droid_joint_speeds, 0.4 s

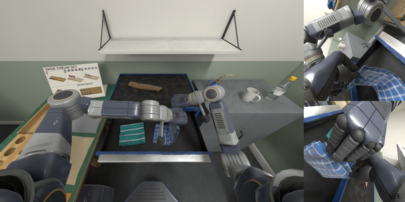R joints 39 41 -42 101 64 -91 -68, 503 -133 1051, 42 4 -90, 0 100 5, 0, tips 16 39 126, 22 54 127, 3 50 127, -13 47 122, -27 49 109. L joints 15 83 -94 106 56 -44 6, 403 -134 1052, 37 -13 -92, 0 99 -14, 0, tips 14 -39 125, 22 -52 126, 4 -52 126, -13 -46 122, -28 -49 110. Torso joints 654. Base. Head 0 46. Camera 115 -1 1517, 70 0 -72, 0 -100 0

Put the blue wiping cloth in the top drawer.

[0.20, -0.18, 0.00, -0.09, 0.00, 0.00, -0.34, 1.00, 0.000, 0.000, 0.000, 0.000, 0.000, 0.000, 0.000, 0.000, 0.000, 0.000, 0.000, 0.000, 0.000, 0.000, 0.000, -0.26, -0.19, -0.06, -0.24, -0.26, 0.03, 0.09, 1.00, 0.000, 0.000, 0.000, 0.000, 0.000, 0.000, 0.000, 0.000, 0.000, 0.000, 0.000, 0.000, 0.000, 0.000, 0.000, 0.000, 0.000, 0.000, 0.000, 0.00, 0.00]
